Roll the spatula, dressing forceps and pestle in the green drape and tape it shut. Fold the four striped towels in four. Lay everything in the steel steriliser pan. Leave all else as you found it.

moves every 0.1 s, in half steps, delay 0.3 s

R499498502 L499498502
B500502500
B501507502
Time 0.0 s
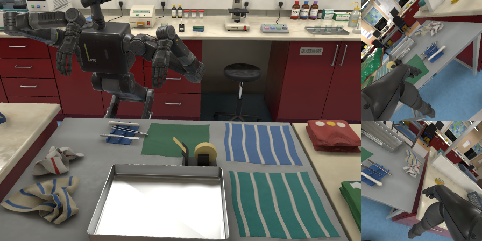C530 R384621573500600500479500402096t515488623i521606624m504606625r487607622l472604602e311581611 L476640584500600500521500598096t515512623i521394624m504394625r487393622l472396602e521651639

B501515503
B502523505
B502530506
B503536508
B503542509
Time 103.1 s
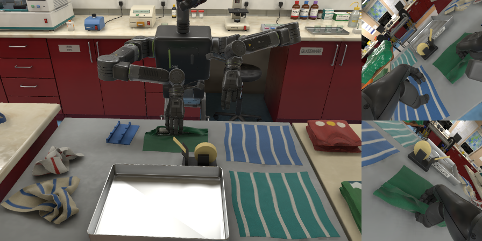C530 R501674529501600499495499400027t515528624i521568625m504572625r488575621l472568609e424618568 L550644532500600500518500598034t515478624i524429626m506429625r490460566l479461559e623589596

hold
Rt500494501i500504501m500501501r500498500l500508500
hold
Ri500503500
hold
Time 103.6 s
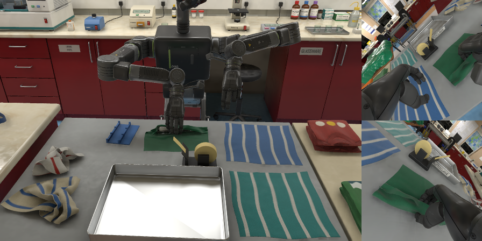C530 R501674531500600499495499400028t515527624i521568625m504572625r488575621l472567609e423618568 L550644532500600500518500598034t515478624i524429626m506429625r490460566l479461559e623589596

hold
Rt500497500i500504500m500503499r500503500l500503500
R498496499t500500499i500501500m500500499r500500501l501500500
Rt500495500i500505500m500505500r500505500l501505500
R499496497t500499500i500501500m500501500r500501500l500501500
R498492496t500494500i500506500m500506500r500506500l500506500
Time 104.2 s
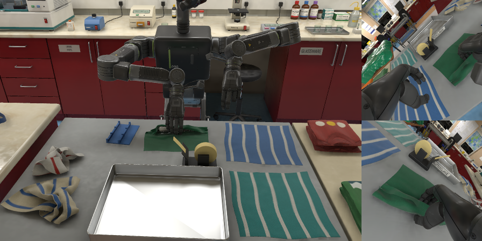C530 R501674531500600499495499400037t515521625i521573625m504573626r488574621l472576609e423618568 L550644532500600500518500598034t515478624i524429626m506429625r490460566l479461559e623589596

R498486496i500504500m500504500r500504500
R498480496
R498476499
R498468499
R498460499t500501500i500499500m500499500r500499500l500499500
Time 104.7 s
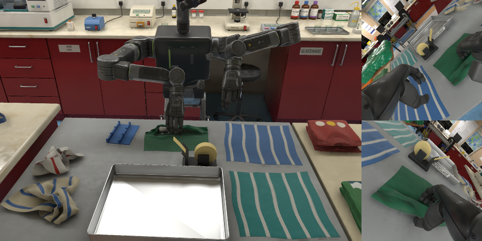C530 R501673530500600499495499400050t515515624i521580625m504580625r487580622l473582610e423617568 L550644532500600500518500598034t515478624i524429626m506429625r490460566l479461559e623589596

R497450498
R494442499l500501500
R487440499t500503500i500499500r500498500l500499500
R479440497t500501500r500499500l500500499
R467442497t500503500i500498500m500499500r500498500l500497500
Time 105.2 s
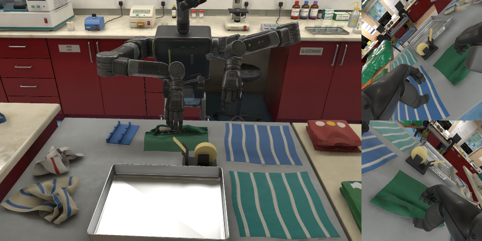C530 R501665529501600499495499400050t515515624i521579625m504579625r487580622l473582610e423613568 L550644532500600500518500598034t515478624i524429626m506429625r490460566l479461559e623589596

R457444498t500499500i500499500r500499500l500501500
R454452499502500501500t500502500i500499500r500498500l500497500
R454458499t501508499i500496499m500498499
R462468499t500501500i500498500m500497500l500498500
R469476501t500504500i500497500m500498500
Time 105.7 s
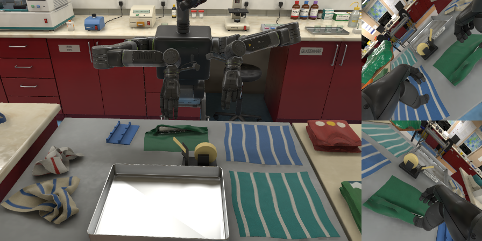C530 R495651528501600499495499400046t515517624i521578625m504579625r488578622l472581609e418606571 L550644532500600500518500598034t515478624i524429626m506429625r490460566l479461559e623589596

R481486501t499497501i500501501
R492494502i500501500
Rt500497500
hold
hold
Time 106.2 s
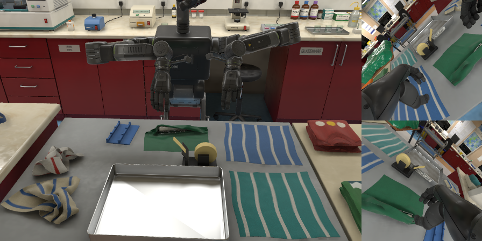C530 R487644528500600500495500400040t515521624i521575625m504576625r488577622l472579609e412603574 L550644532500600500518500598034t515478624i524429626m506429625r490460566l479461559e623589596

Li500499500
Lt500505501i500493501m500497500r500501502
Lt500516502i499481502m500487502r500501518l501502509
Lt500527500i498475500m499475501r498486543l500496531
Lt501527498i497478498m498476501r497447551l496469547
Lt501518497i498484497m498479498r497434533l493438533
Lr500458511l493445511
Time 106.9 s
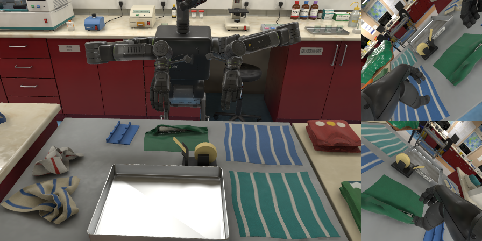C530 R487644528500600500495500400043t515518624i521576625m504576625r488577622l472579609e411603574 L550644532500600500518500598048t514484626i524420627m506424626r490462572l479462562e623589596

Lt500503499r501482499l497467493
Lr500492499
Lr500493499l500494497
L502496501
L509496501500496500500l499496498
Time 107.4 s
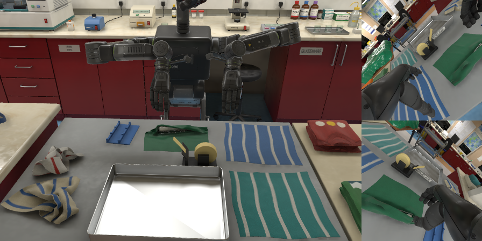C530 R487644528500600500495500400043t515518624i521576625m504576625r488577622l472579609e412603574 L550644532500600500518500598096t515512623i521396625m504394625r488398623l473401605e623589596

L519494499500494500500
L529492498500490500500e509494517
L540488495500488500500e512492523
L549486496501484503500e515494530
L558486496501482503500e519498534
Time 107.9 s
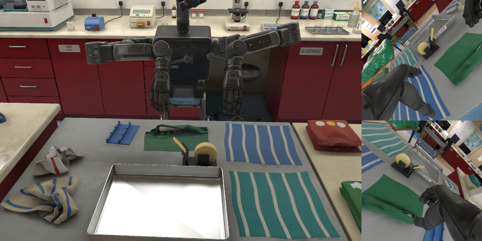C530 R487644528500600500495500400043t515518624i521576625m504576625r488577622l472579609e412603574 L552644532500600500516500599096t515512623i521396625m504394625r488393622l472396602e624589598

L564486497500478504500e522500538
L572484500501476505500e523500543
L577486503502474508500e527504550
L579488506503472511500e527510553
L580490509502472513500e527518553
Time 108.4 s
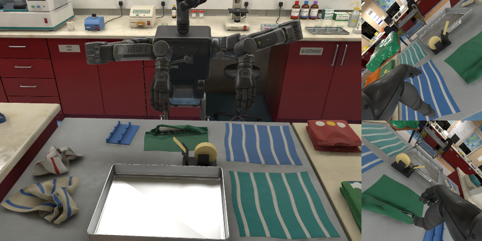C530 R487644528500600500495500400043t515518624i521576625m504576625r488577622l472579609e411603574 L564641531497600500503500600096t515512623i521396625m504394625r488393622l472396602e628589605

L581494512503472515500e527524553
L579498515505472519500e528530555
L574504520505472524500e524536551
L567512520506472526500e524544551
L555518520506476529500e522554545
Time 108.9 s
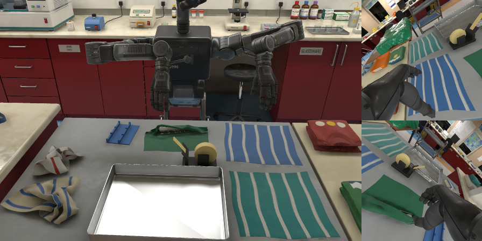C530 R487644528500600500495500400043t515518624i521576625m504576625r488577622l472579609e411603574 L584639532487599500480497598096t515512623i521396625m504394625r488393622l472396602e635592618

L543524518507478532500e518560536
L528530516508482535500e515568527
L512534511510486536500e511570518
L494536506509490537500e506574506
Re503500499 L478538501509494537500e502574497
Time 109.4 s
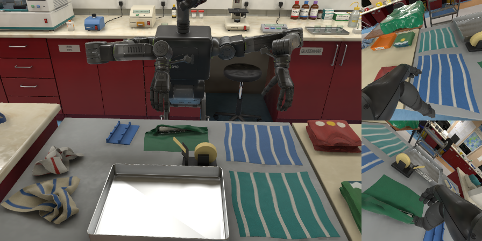C530 R487644528500600500495500400043t515518624i521576625m504576625r488577622l472579609e411603575 L598643536463593500461485591096t515512623i521396625m504394625r488393622l472396602e641605630

Re503500499 L461536496509500537500e497576485
L446530490507506536500e491574472
L432522482504514533500e485568457
L424522479502520524500e482564448
L420510475496526514500e478550439
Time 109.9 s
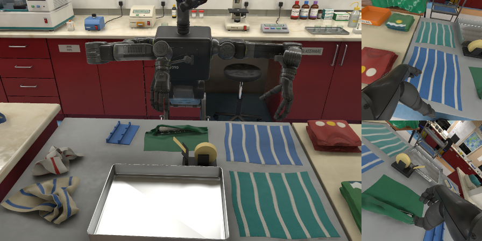C530 R487645528500600500495500400043t515518624i521576625m504576625r488577622l472579609e411604574 L596652537436577503462465586096t515512623i521396625m504394625r488393622l472396602e642623631

L418502474490530506500e475538435
L421496473483536497500e473526434
L425492473478540490500e471516430
L429486471473542482500e469504429
L431484472471542479500e468494431
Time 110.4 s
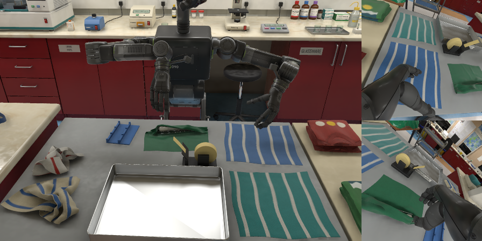C530 R487644528500600500495500400043t515518624i521576625m504576625r488577622l472579609e411603574 L577656532425564516486461591096t515512623i521396625m504394625r488393622l472396602e637637618

L434480471469542478500e467486433
L437478473470540476500e466478434
L441476475471538474500e466474439
L446472478472536472500e467468444
L451470481472536472500e469464450
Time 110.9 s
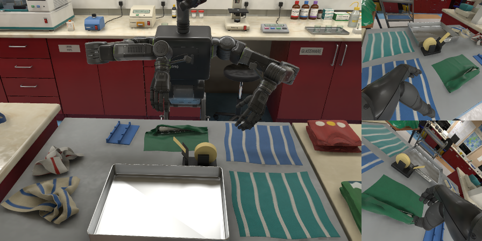C530 R487644528500600500495500400043t515518624i521576625m504576625r488577622l472579609e411603574 L559654524445580525519483597096t515512623i521396625m504394625r488393622l472396602e628637598

L454470483472532472500e470462455
L459472483476530474500e472464461
L465472485477526475500e473462463
L471474486479524476500e476462470
L476474489481520477500e477464475
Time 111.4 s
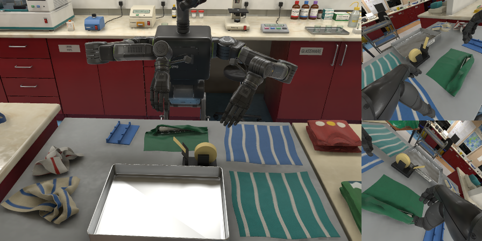C530 R487644528500600500495500400043t515518624i521576625m504576625r488577622l472579609e411603574 L549649518470594518543496590096t515512623i521396625m504394625r488393622l472396602e622630588

L480476491483518481500e478468478
L483478493487516483500e482474483
L487484495489512487500e485478487
L490486497492508491500e489482491
L494490499495506493500
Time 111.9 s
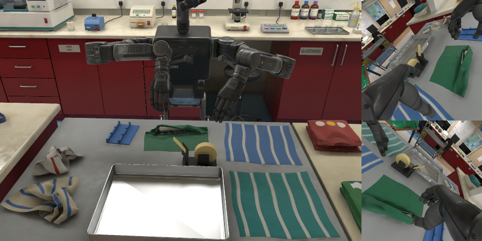C530 R487644528500600500495500400043t515518624i521576625m504576625r488577622l472579609e412603574 L543643514491599506560500580096t515512623i521396625m504394625r488393622l472396602e617621581

L495494501
L497496501
hold
hold
hold
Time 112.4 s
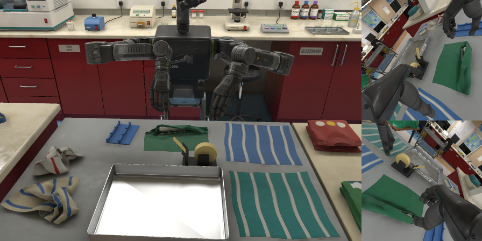C530 R487644528500600500495500400043t515518624i521576625m504576625r488577622l472579609e411603574 L541641513500600501565500576096t515512623i521396625m504394625r488393622l472396602e614617578

hold
hold
L498498503
hold
L498498503498500499500
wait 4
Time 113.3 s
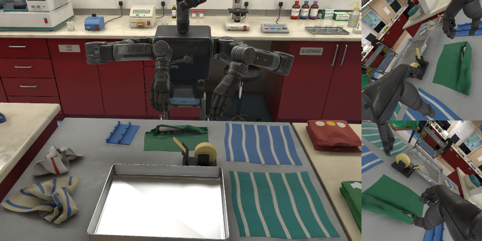C530 R487644528500600500495500400043t515518624i521576625m504576625r488577622l472579609e411603575 L541641513500600500565500576096t515512623i521396625m504394625r488393622l472396602e614617578

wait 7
R500500504502498497500
R505502507506498494500
R509506512509500489500e497504501
R515510518513502485500e497504501
R519512523517502478500e494504503
R526514527522502474500e492510502
R530512531527502469500e492514502
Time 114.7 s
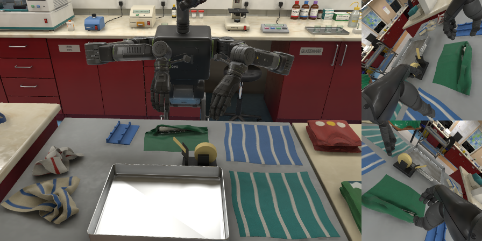C530 R488645529504600503496504400043t515518624i521576625m504576625r488577622l472579609e411604575 L541641513500600500565500576096t515512623i521396625m504394625r488393622l472396602e614617578

R537508535530504464500e489516503
R541500537534508457500e488514505
R545496542539510453500e488516505
R548484541543512449500e484518507
R547472539547516446500e484518507
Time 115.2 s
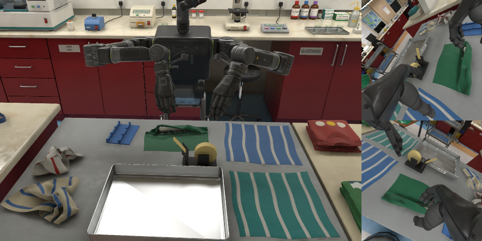C530 R496648536526594522497524403043t515518624i521576625m504576625r488577622l472579609e409606575 L541640513500600500565500576096t515512623i521396625m504394625r488393622l472396602e614617578

R548458532549520443500e484522507
R546446524554526439500e481524510
R540432511558530436500e480522511
R531420499563534435500e482522511
R520412481567536432500e479524513
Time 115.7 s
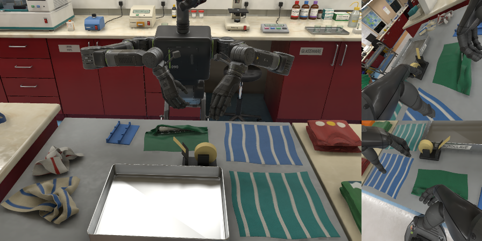C530 R509643546565560546504558419043t515518624i521576625m504576625r488577622l472579609e405610577 L541641513500600500565500576096t515512623i521396625m504394625r488393622l472396602e614617578

R507404460570542430500e478524515
R487408439574546432500e480526514
R470410420576548433500e479526516
R449424404578550432500e479526516
R429440390582552434500e478526518
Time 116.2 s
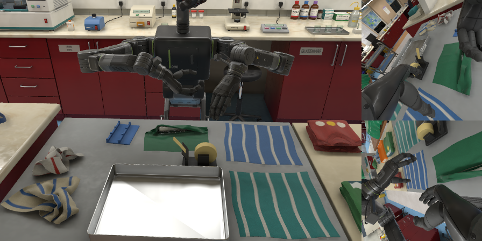C530 R518621544593491536526585455043t515518624i521576625m504576625r488577622l472579609e400615580 L541641513500600500565500576096t515512623i521396625m504394625r488393622l472396602e614617578

R411462382584552435500e480526519
R400480380585552436500e483522518
R396504387590552436500e485520514
R408522403598546434500
R428532421604540431500
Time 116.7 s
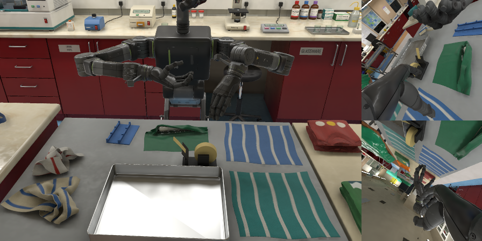C530 R504602517573438471563577494043t515518624i521576625m504576625r488577622l472579609e395620584 L541640513500600500565500576096t515512623i521396625m504394625r488393622l472396602e614617578

R457534447607532426500
R484538472608528424500
R497544489610528425500
R495544497602530434500
R485546503595534444500
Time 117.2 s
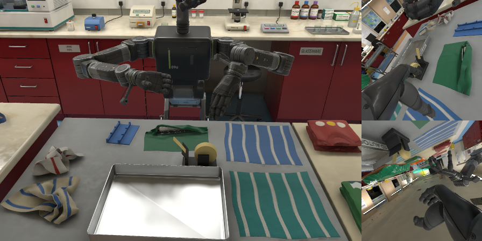C530 R482608491519468407596527510043t515518624i521576625m504576625r488577622l472579609e393622586 L541640513500600500565500576096t515512623i521396625m504394625r488393622l472396602e614617578

R472544505587536453500
R463542511581536464500e512492491
R460536518575534469500e508494493
R463536527570530475500e507494495
R468534532565524480500e505494496
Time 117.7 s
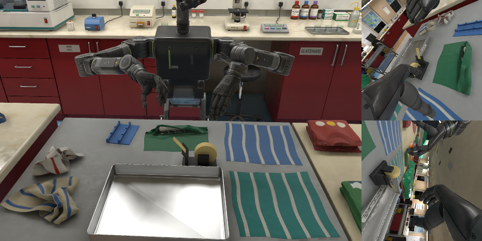C530 R478623489496548412595474481043t515518624i521576625m504576625r488577622l472579609e396619583 L541641513500600500565500576096t515512623i521396625m504394625r488393622l472396602e614617578

R472530537560520484500e505496496
R475534539556518486500e505502496
R478532538551516488500 L499496502
R479532536545512489500
R479530532539510492500
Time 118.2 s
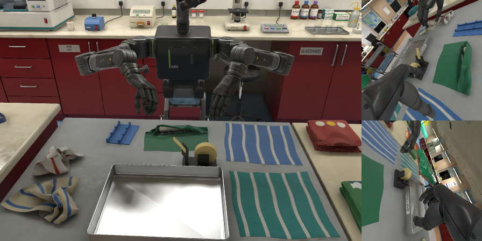C530 R469634497494589456580478444043t515518624i521576625m504576625r488577622l472579609e397618582 L541641513500600500565500576096t515512623i521396625m504394625r488393622l472396602e614617578

R482526527534508494500
R488518521525506496500
R494510515518504497500
R497504510
hold
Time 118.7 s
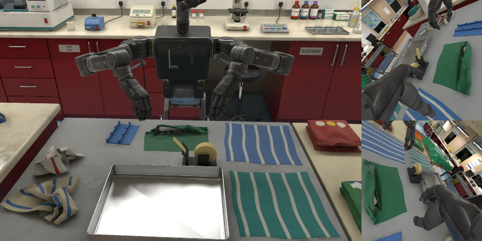C530 R464643507499600492572495431043t515518624i521576625m504576625r488577622l472579609e398619582 L541640513500600500565500576096t515512623i521396625m504394625r488393622l472396602e614617578

hold
hold
hold
hold
hold
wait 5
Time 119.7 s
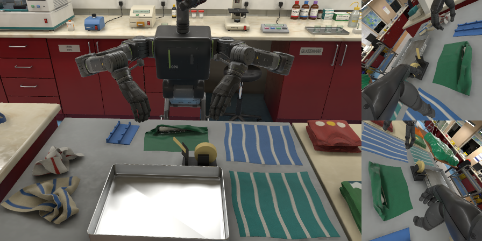C530 R463644509500600500571500430043t515518624i521576625m504576625r488577622l472579609e398620582 L541640513500600500565500576096t515512623i521396625m504394625r488393622l472396602e614617578

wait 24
Lt500498501i500501500m500502500r500502500l500502501
R502500501 L497498501t500499500i500499500m500501500r500501500l500501500
R503504499t500501500r500499500l500499500 L494498499t500498501i500499500m500502500r500503500l500501501
R506510497500498500500i500499500 L490500497i500498499l500501501
R508514493i500501500l500499500 L487500495t500496501i500501500m500503500l500500501
R511518493500498500500t500505500i500498500m500499500 L483504493t500495501m500501500r500503500l500503502
R511522493500498500500t500501500i500499500r500499500l500499500 L482506492499498502500t500488503i500505502m500503501r500506500l500504502
R512524491t500503500i500498500 L482510492t500497500i500505500m500505500r500503500
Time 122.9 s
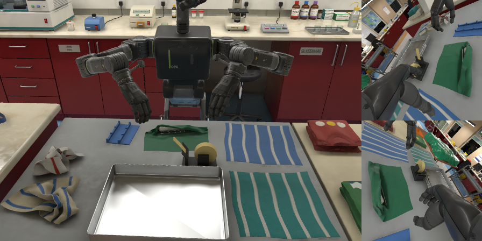C530 R464646508500600500572500430042t515518624i521576625m504576625r488576622l472578609e399620581 L539641512500600500565500576096t515509624i521398625m504397625r488397622l472398603e613617577

R512524491498496499500t500499500m500499500r500499500l500499500 L483512490t500500499r500504500l500503501
R511524493 L482516492t500502498i500502499m500504499r500504500l500501501
R510526494t500499500m500501500r500499500l500499500 L483520493t500498499i500503500m500505500l500502501
R510526494500498500500m500499500 L485522494t500496500i500505500m500505500r500504500l500504502
R507524495500496500500m500501500r500499500l500499500 L486524492t500494500m500506500r500504500l501507503
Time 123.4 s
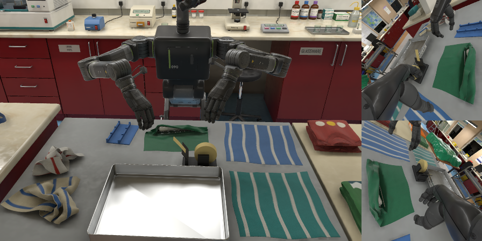C530 R467652505500600500573499432038t515521624i521574625m504575625r488575622l472577609e401623580 L535643509500600500565500576085t515503625i521404626m504402625r488402622l472403606e610618575

R507524495t500504499i500498500m500499500 L485526494t500494500i500504500m500505500r500504500l501502501
R506526497498496499500t500501500i500499500m500498500r500499500 L485528494497500501500t500495500i500504500m500505500r500504500l500504501
R505526499t500503500i500499500m500499500 L487530495t500495500i500505500m500505500r500504500l500505501
R503526499t500499500m500499500 L487530495499498502500t500495500i500504500m500505500r500504500e493510496
R503526499500498500500t500499500 L488532493t500495500i500505500m500505500r500504500l500505500
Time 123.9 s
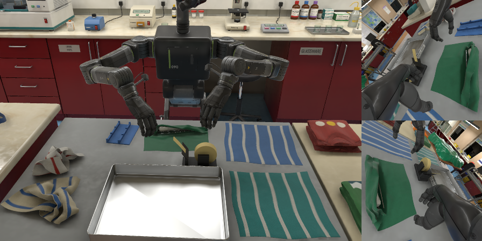C530 R469659504501600500575499434037t515522624i521573625m504574625r488574622l472576609e403626578 L532650507500600500565501576071t515496624i521410626m504410625r488409622l473408608e607621573

R501526498 L490534494t500495500i500505500m500505500r500504500l500505500
R501526498 L490536497t500496500i500505500m500505500r500504500l500505500
R502526501l500499500 L490536497t500496500i500505500m500505500r500505500l500505500
R502526501t500504500i500498500m500499500 L490540497t500496500i500505500m500505500r500505500l500505500
R502526501t500500501i500500501 L492548498t500496500i500505500m500505500r500505500l500505500
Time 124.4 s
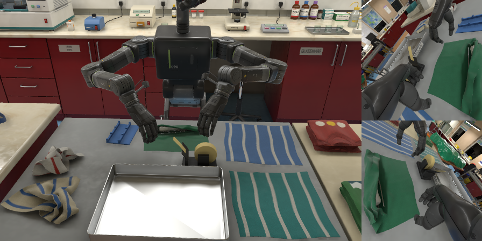C530 R470666503501600499576499435036t515522624i521572625m504573625r488573622l472576609e404630578 L529658505499600499564501577056t515489624i521418625m504418625r488415622l473417609e606624572

R502524501t500499500i500501500 L492548498t500496500i500505500m500505500r500505500
R501520503i500501500 L494546499t500496500i500505500m500504500r500505500l500503500
R501514503t500499500 L496536500t500496500r500505500
R499510502 L497526501l500501500
L500512500t500491499i500505499m500503500
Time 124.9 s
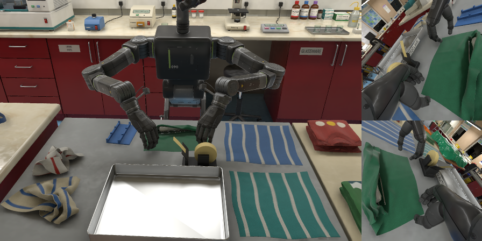C530 R470673502501600499576499435036t515522624i521572625m504572625r488573622l472575609e404634579 L527671504499600499564501577041t515482624i521426626m504427625r488424622l472425609e604630572

Lt499499500i501500500m500501500
R501498503 Li500499500
Lm500499500
Lt500501500i500499500
hold
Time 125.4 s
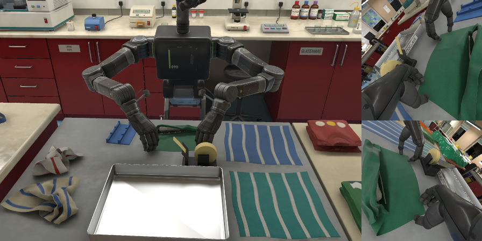C530 R470674502501600499576499435036t515521625i521573625m504572625r488573622l472575609e404635579 L526675503499600499564501577032t515477624i521430625m504429625r488427622l472425609e604632572

L499498502
R499502502 L499502502
R499504502 L499504502
R499506502 L501506503
hold
R502508501
Rt500502500i500499500r500495500l500495500 L499508502t500498500i500501500r500505500l500505500
Rt501509499i500496500m500498500r500494500l500494500 L499506502t501490498i500505499m500502499r500506500l500506500
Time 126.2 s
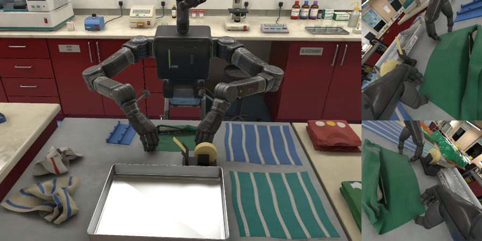C530 R470675503501600499576499435036t515522624i521573625m504572625r488573622l472575609e404635579 L526675504499600499564502577035t515478624i521428625m504428625r488427622l472425609e603632572

R499506502t501516496i500492498m500496499 Lt502483496i500509498m500504499
Rt502521495i500490498m500495499r500497500 Lt502481496i500509498m500505499
Rt502519495i499490498m500495499r500498500l500498500 Lt502483495i499510498m500506499r500502500l500502500
Rt501509498r500497500l500497500 L502504504t501491498r500503500l500503500
Rt500505499i499492499m500496500r500496500l500496500 Lt499502501i500504500m500502500r500504500l500504500
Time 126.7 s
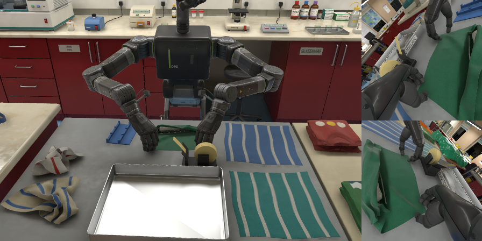C530 R471675502501600499576499435022t516532622i521568625m504569624r488568622l472569609e404635579 L526675503499600499564502577019t516466622i521433624m504431624r488433622l472431609e603633572

R496504502t499499501i500495499r500496500l501496500 Lt498518506i500494503m500498502r500498500l500498500
Rt499495502i500497499r500496500l501496500 L503504502i500493503
Rt499493503i500498500r500497500l500497500 L503506502i500492502
R497506501t499493503i500500501m500500501l500498500 Lt499506501
Rt499494502i500500501m500501501 Lt499507501i500495501
